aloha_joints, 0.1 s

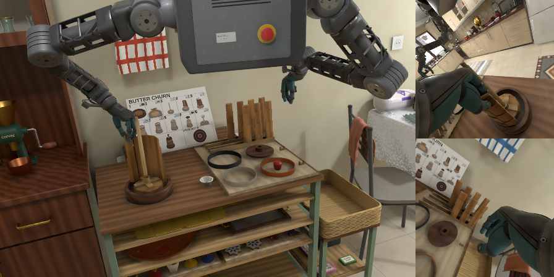R joints -5 42 -16 120 25 -64 23, 458 -260 273, 0 0 -100, 98 18 0, 24, tips 15 28 124, 24 66 125, 6 66 126, -10 41 66. L joints 13 82 -51 96 120 -71 -122, 288 418 233, -4 -9 -100, 44 89 -10, 3, tips 15 -37 124, 24 -54 126, 7 -55 125, -10 -43 56. Torso joints 637. Base. Camera -1047 126 749, 92 -1 -38, -5 -100 -8
[0.233, 1.424, -0.881, 1.672, 2.097, -1.245, -2.136, 0.03, 0.015, -0.037, 0.124, 0.024, -0.054, 0.126, 0.007, -0.055, 0.125, -0.010, -0.043, 0.056, -0.087, 0.730, -0.276, 2.095, 0.435, -1.113, 0.403, 0.25, 0.015, 0.028, 0.124, 0.024, 0.066, 0.125, 0.006, 0.066, 0.126, -0.010, 0.041, 0.066, 0.637, 0.000, 0.000, 0.000]

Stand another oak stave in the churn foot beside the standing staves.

[0.232, 1.409, -0.885, 1.660, 2.084, -1.246, -2.141, 0.00, 0.017, -0.055, 0.118, 0.022, -0.044, 0.122, 0.005, -0.048, 0.121, -0.010, -0.043, 0.056, -0.086, 0.730, -0.276, 2.094, 0.435, -1.113, 0.403, 0.25, 0.015, 0.028, 0.124, 0.024, 0.066, 0.125, 0.006, 0.066, 0.126, -0.010, 0.041, 0.066, 0.637, 0.000, 0.000, 0.000]
